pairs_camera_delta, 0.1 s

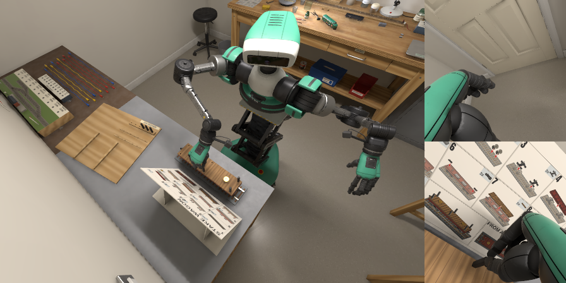R -47 115 937, 5 54 84, -64 66 -39, 0, tips 15 40 124, 17 53 126, 6 44 74, -9 40 66, -22 39 60. L 568 151 818, 6 54 84, 26 -82 51, 96, tips 15 12 123, 21 -106 124, 4 -106 125, -13 -107 122, -28 -104 102. Base. Camera 1826, -5 -55 -84

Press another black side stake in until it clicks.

R: position x=+0 y=+0 z=+3 thumb thumb_x=+0 thumb_y=+7 thumb_z=-2 index index_x=+1 index_y=-8 index_z=-3 middle middle_x=+1 middle_y=+0 middle_z=-3 ring ring_x=+0 ring_y=+0 ring_z=-3 little little_x=+1 little_y=+0 little_z=-2 | L: position x=+0 y=+0 z=+0 | base forward=+0 left=+0 turn_left=+0.0
